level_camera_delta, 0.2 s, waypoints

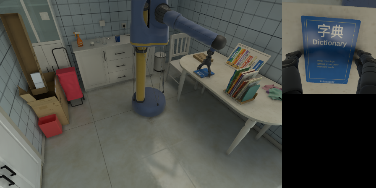R 801 981 1610, 0 100 1, -40 -1 92, 152, tips 0 -97 173, 15 96 175, -15 95 175. Base. Camera 1754, 1 64 77, 100 -1 0

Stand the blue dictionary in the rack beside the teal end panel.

R501500500500500500500t500501501i500499501m500498501 B500500500
